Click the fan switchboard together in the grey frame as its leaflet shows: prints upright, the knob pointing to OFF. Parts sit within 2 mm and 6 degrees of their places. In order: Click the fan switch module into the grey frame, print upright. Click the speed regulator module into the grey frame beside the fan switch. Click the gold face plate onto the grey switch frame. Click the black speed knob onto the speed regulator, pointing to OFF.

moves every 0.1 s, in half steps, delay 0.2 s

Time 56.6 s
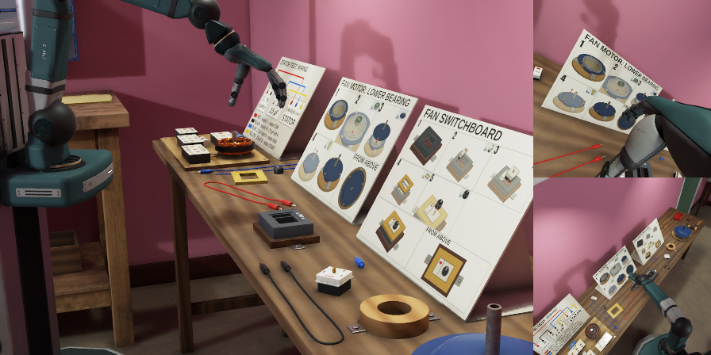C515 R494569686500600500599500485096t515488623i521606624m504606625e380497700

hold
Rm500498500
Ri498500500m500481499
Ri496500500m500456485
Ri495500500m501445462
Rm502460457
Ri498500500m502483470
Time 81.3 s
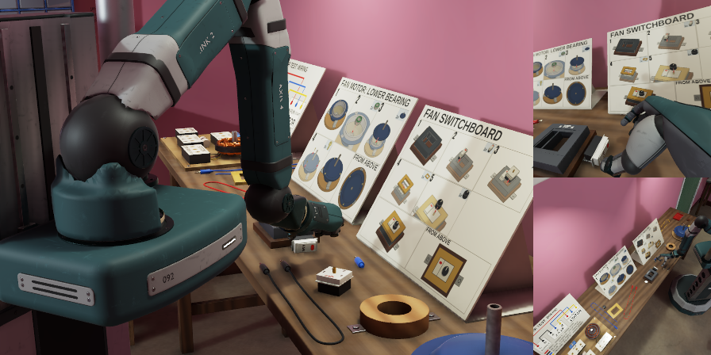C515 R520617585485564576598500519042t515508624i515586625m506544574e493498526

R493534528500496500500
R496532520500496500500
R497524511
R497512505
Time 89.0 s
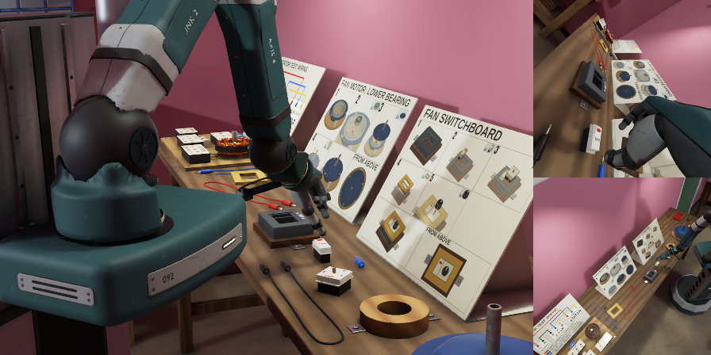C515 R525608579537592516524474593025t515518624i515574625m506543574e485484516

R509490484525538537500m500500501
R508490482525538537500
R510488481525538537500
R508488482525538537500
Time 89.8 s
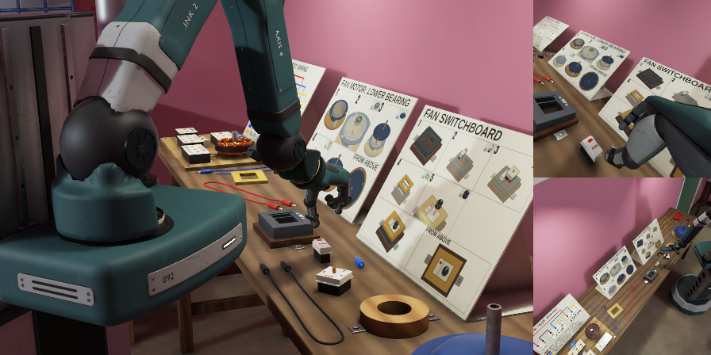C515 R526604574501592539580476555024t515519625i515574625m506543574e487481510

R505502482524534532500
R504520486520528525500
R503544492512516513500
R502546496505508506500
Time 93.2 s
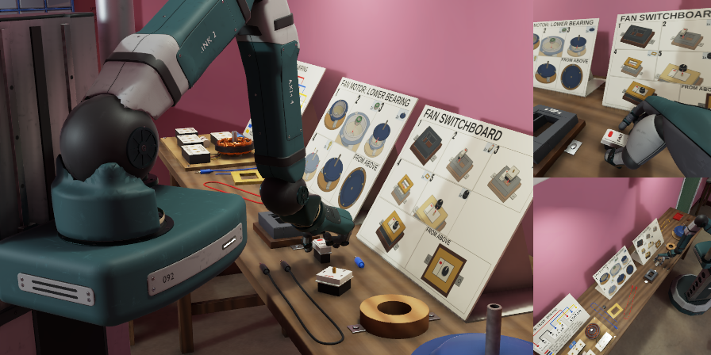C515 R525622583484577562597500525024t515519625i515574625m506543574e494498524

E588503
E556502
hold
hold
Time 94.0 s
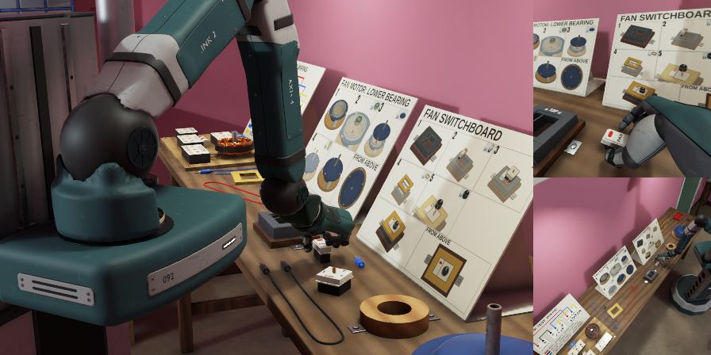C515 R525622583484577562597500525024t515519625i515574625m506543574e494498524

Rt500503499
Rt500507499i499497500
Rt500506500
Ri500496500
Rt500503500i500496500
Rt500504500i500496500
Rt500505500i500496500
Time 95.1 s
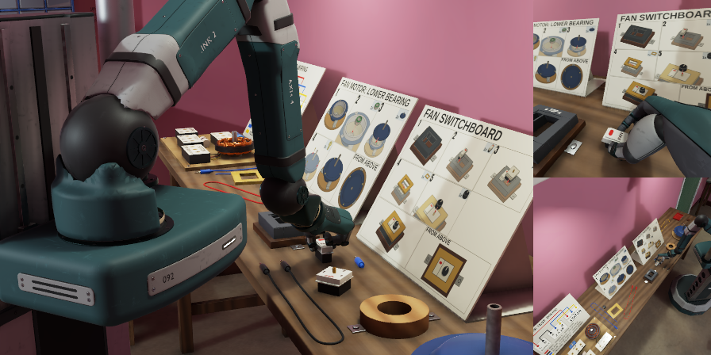C515 R525622583484577562597500525009t515531625i515566625m506543574e494498524

Rt500507498i501494499m500500498
Rt501511496i502489497m500500497
R500492500t501512496i502488497m500500497
R500480500t501512496i501487496m500500497
R507462496500502500500m500500497
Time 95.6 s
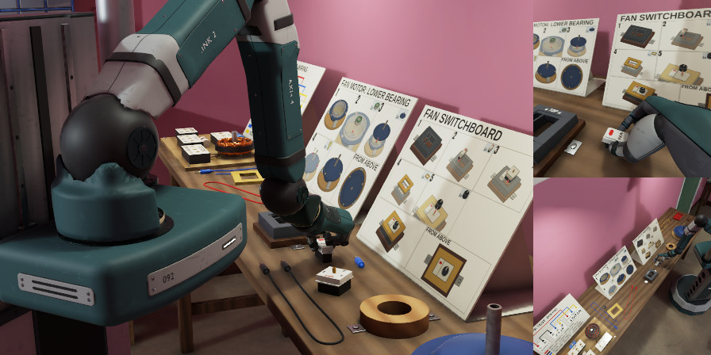C515 R525622583484577562597500525007t515532624i515565625m506543572e494498524

R517442490500504500500m500500497
R537432481500508500500i502488497m500500497
R557430470500514500500
R568432461500516500500m500500497
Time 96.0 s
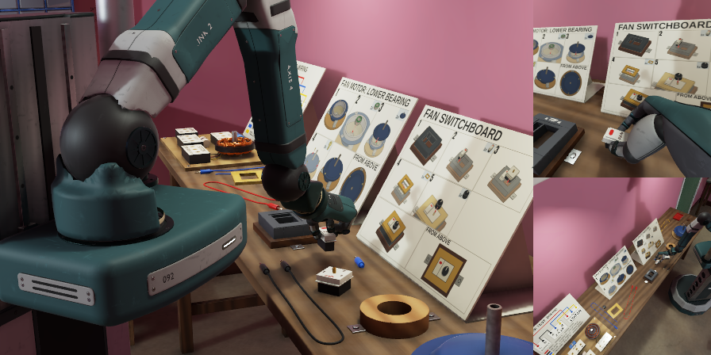C515 R526616582485577562597500524007t515533624i515565625m506544569e492491519

R572434457500516500500
R568438457500516500500m500500497
R563442457500516500500
R555450459500514500500
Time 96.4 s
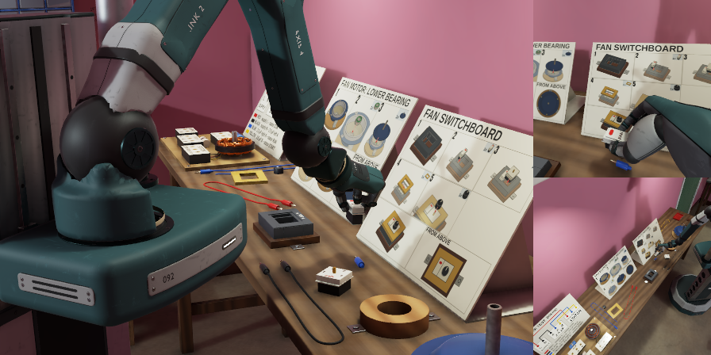C515 R541599575492577563599500512006t515533624i515565625m507544565e491481507

R545458465500510500500t501511497m500501499
R530472476498506501500
R514488488
R504500495500502500500
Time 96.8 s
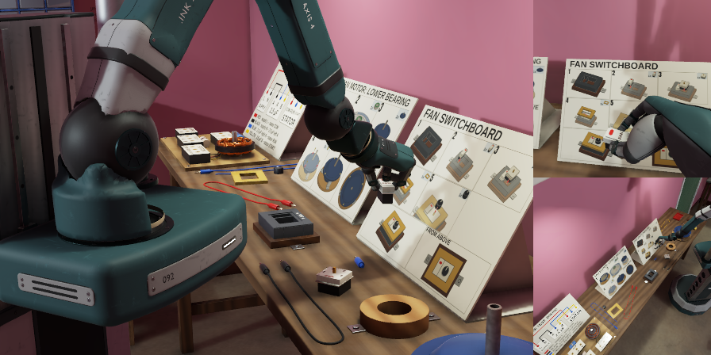C515 R552588567499577564600500502007t515533624i515565625m507544563e489476498

hold
hold
B498500497
B492500491
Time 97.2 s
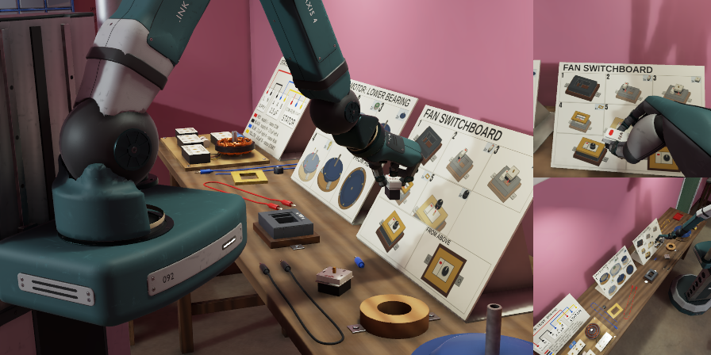C515 R554587565499577564600501500007t515532624i515565625m507545563e488475497

B483500482
B474501472
R497498499 B466501463
R501498497 B459502456
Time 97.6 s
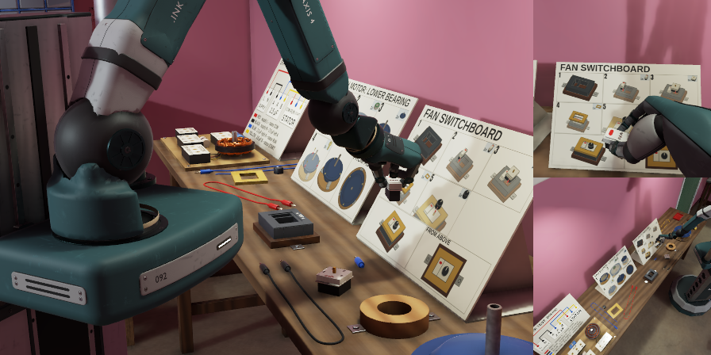C515 R554587564501577564600501498007t515532624i515565625m507545563e486475498

B452502448
B446503442
B440503436
R500500500 B436504432
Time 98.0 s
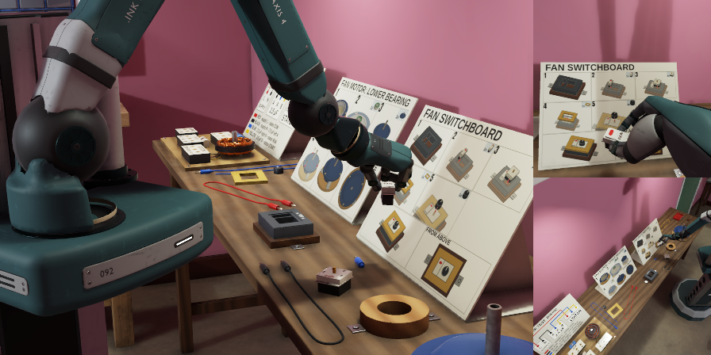C515 R550587557510577563599501484007t515532624i515565625m507545563e474475500

B433504427
B431505425
B430505424
B430505425
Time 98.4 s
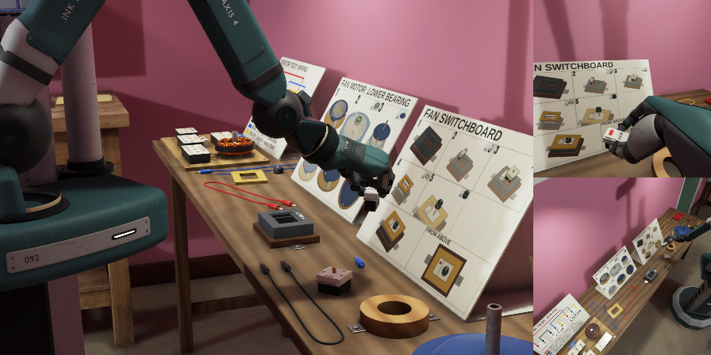C515 R542587548522577559593500464007t515532624i515565625m507545563e456475508

B431505426
B432505428
B435505431
B440504436
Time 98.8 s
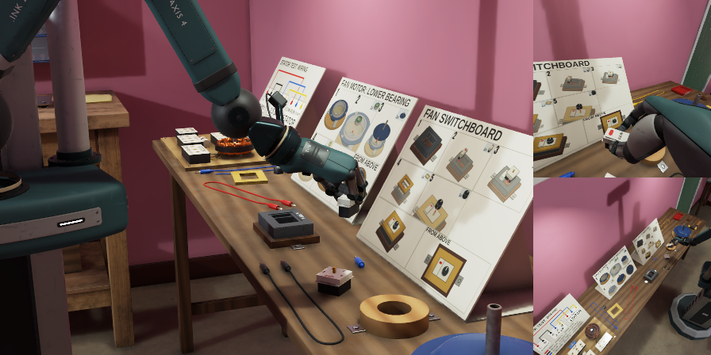C515 R531587540535577553583500444007t515532624i515565625m507545563e438475521

B445504442
B451503448
B458503456
B465502464
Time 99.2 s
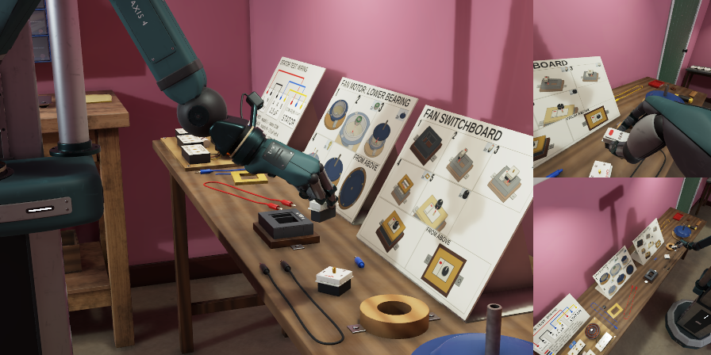C515 R520587536545577544570500428007t515532624i515565625m507545563e425475536

R500500498 B473502472
R500500500 B481501481
R500500500 B489501490
B495501497
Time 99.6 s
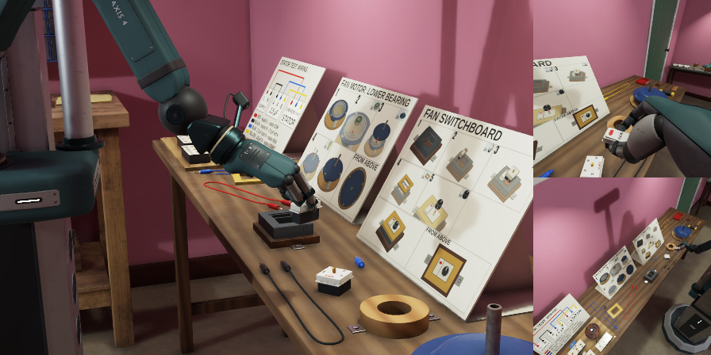C515 R513587534550577539561500421007t515532624i515565625m507545563e419475546

R500500500 B494501498
R500500500 B488501497
B480501497
B472501500
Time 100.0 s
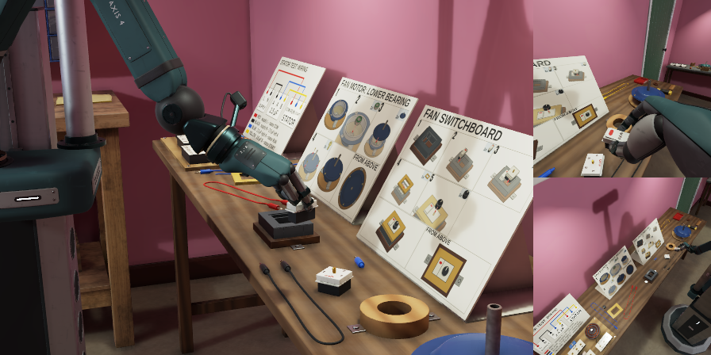C515 R512587536551577538559501420007t515532624i515565625m507545563e418475549

B465501502
B459500502
B453500502
B447500501
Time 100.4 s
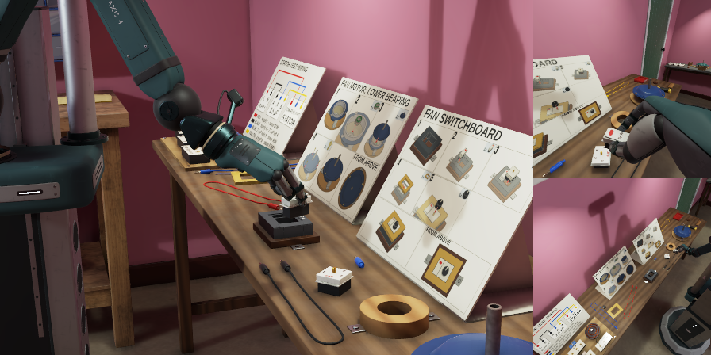C515 R510587545552577537558501418007t515532624i515565625m507545563e417475559

B442500500
B437500499
B434500498
B432500498
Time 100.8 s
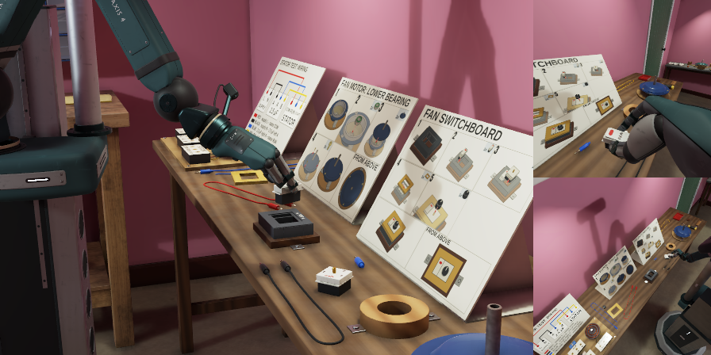C515 R507587566552577537557501418007t515532624i515565625m507545563e414475581

B430499497
B428499497
B428499495
B428500494
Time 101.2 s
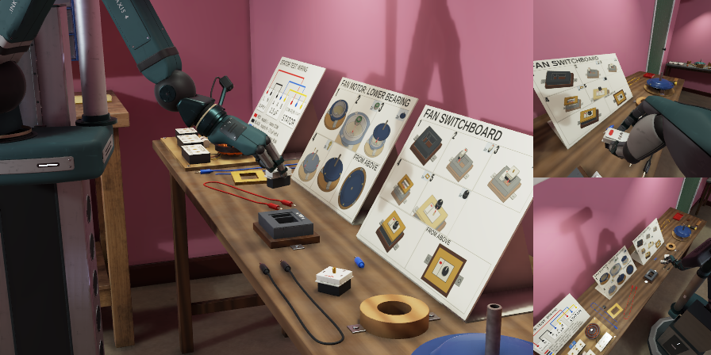C515 R504587593552577536556501417007t515532624i515565625m507545563e411475610

B430500493
B431500494
B434500494
B438500494
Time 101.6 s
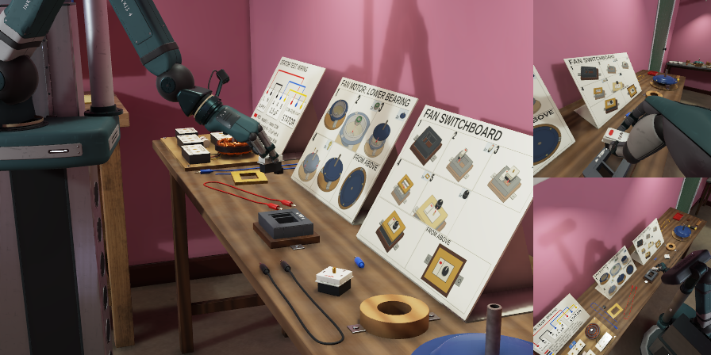C515 R500587618553577535555501416007t515532624i515565625m507545563e407475640

B442500494
B446500495
B452500495
B458500496
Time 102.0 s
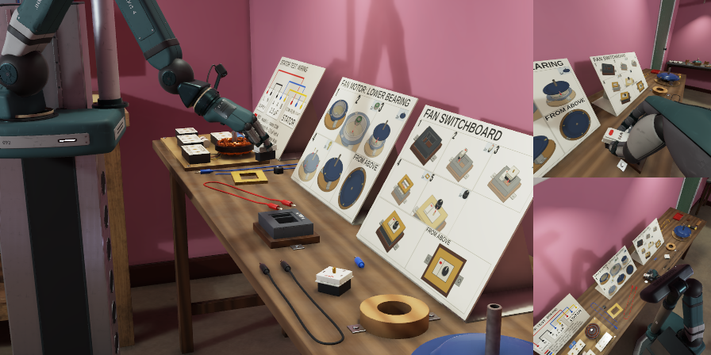C515 R498587644554577534553500415007t515532624i515565625m507545563e405475667

B465500496
B471500497
B478499498
B486499498
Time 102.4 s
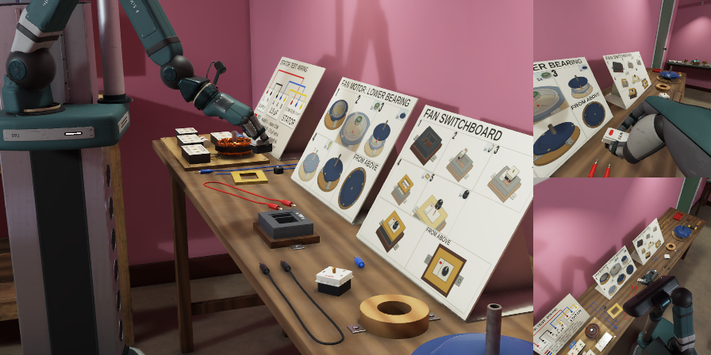C515 R496587664554577533552500415007t515532624i515565625m507545563e404475685

B493499498
hold
Rt502511497i502487496
hold
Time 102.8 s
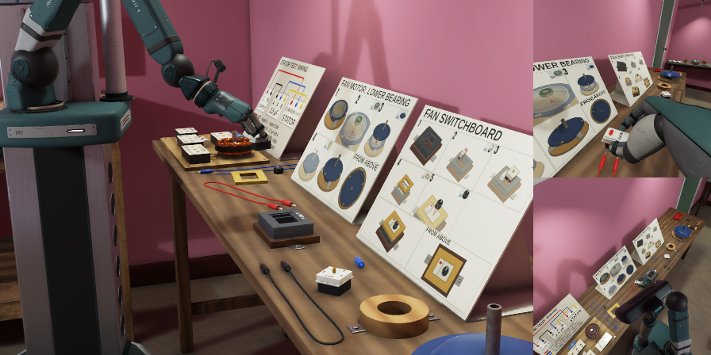C515 R495587671554577533552500415007t515532624i515565625m507545563e403475692

hold
R513510466500506500500 B500500500
R526522429500512500500
R532532405500516500500
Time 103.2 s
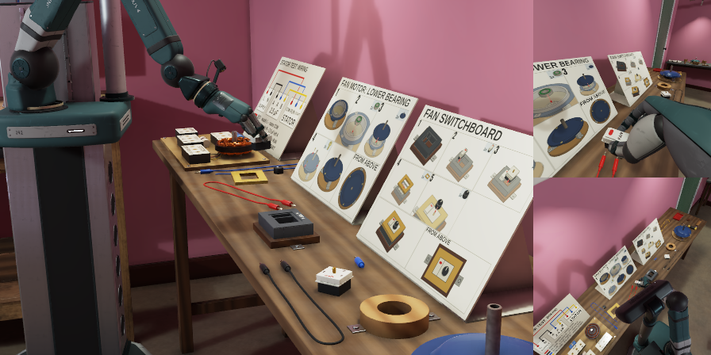C515 R495587670554577533552501414007t516532624i515564625m507545563e403475692

R528532393500518498500
R524532386500518498500
R518532386500518498500
R512534394500516498500
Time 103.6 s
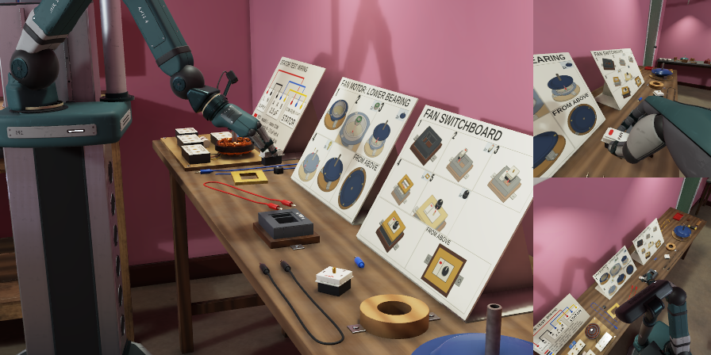C515 R502593652557577528542501409007t516532624i515564625m507545563e411482683

R508536406500514498500
R503540430500510498500
R499542454500506498500
R497538474
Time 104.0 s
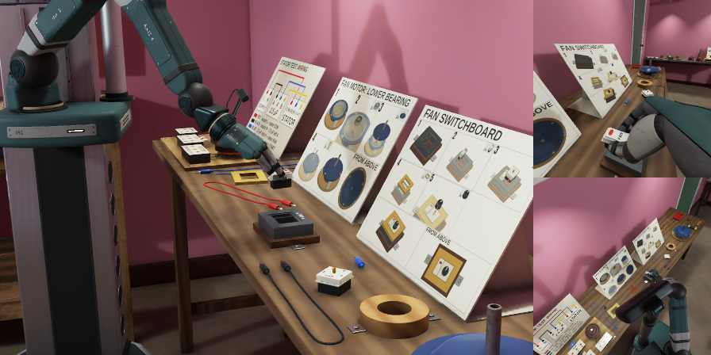C515 R505599633560577522533501406007t516532624i515564625m507545563e416492673

R496530490
R498516496500500500500
R498504498
hold
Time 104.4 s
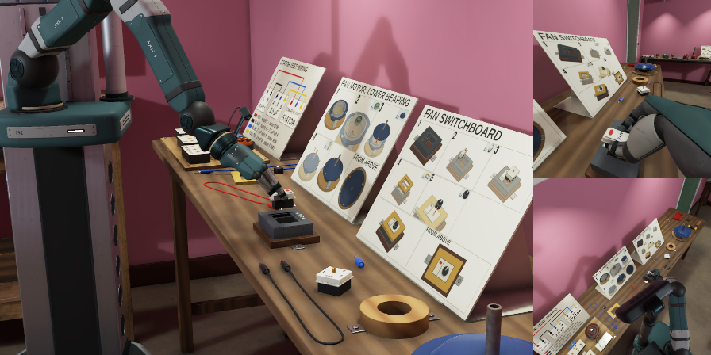C515 R506609625562576519529501404007t516532624i515564625m507545563e419499669

hold
hold
R498504500
R498508502
R498510502
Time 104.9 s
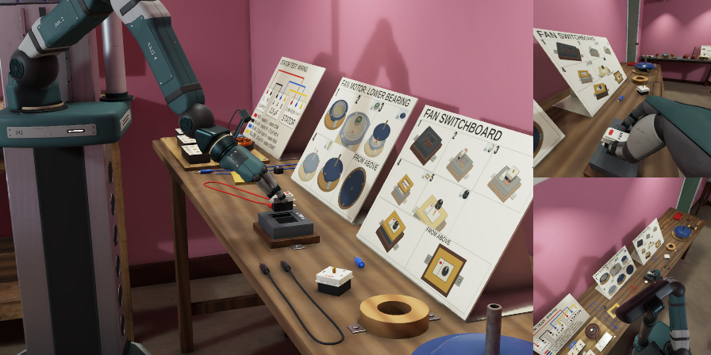C515 R506609624562576519529501404007t516532624i515564625m507545563e420499668

R498510500
R498508500
R500506500
R500504500
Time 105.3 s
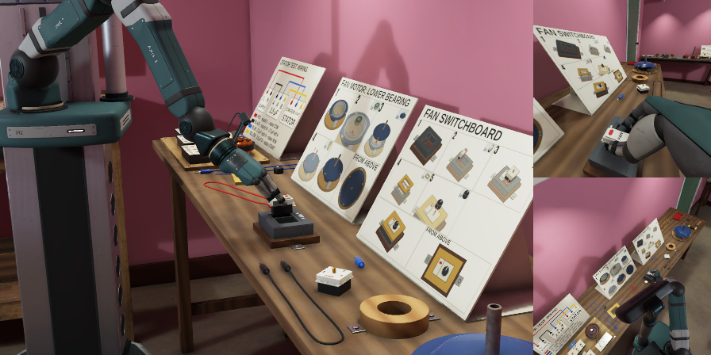C515 R505611624562576519529501404007t516532624i515564625m507545563e420500668

R500504500
R498504502
R498504502t500511497
R500504500
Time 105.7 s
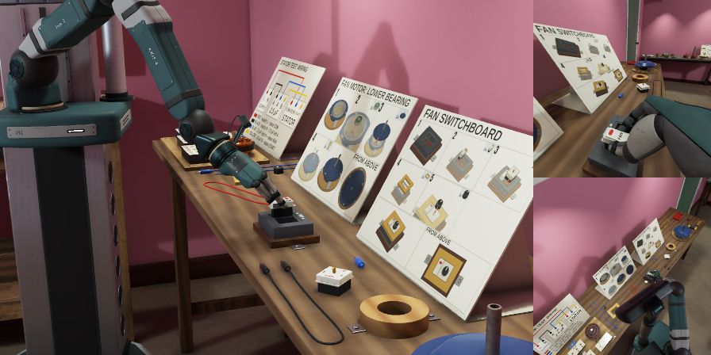C515 R506612624562576519529501404007t516532624i515564625m507545563e421501668

R500506500
R500504500
hold
R500500500
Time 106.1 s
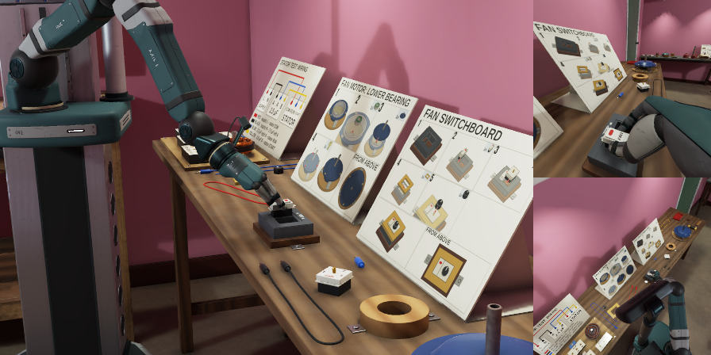C515 R505613625562576519529501404008t516532624i515564625m507545563e421502667

hold
hold
R500504500
R500508500
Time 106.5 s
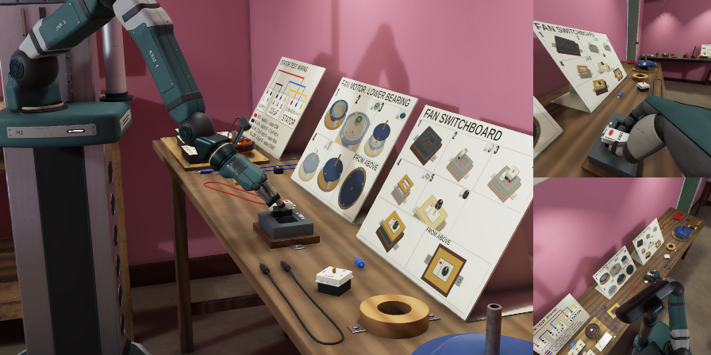C515 R505614624562576519529501404008t515532624i515564625m507545563e421502667

R500510500
R500510500500500500500t500509498i501491498
Rt500503499i501497499
R500506500t500499500i500501500
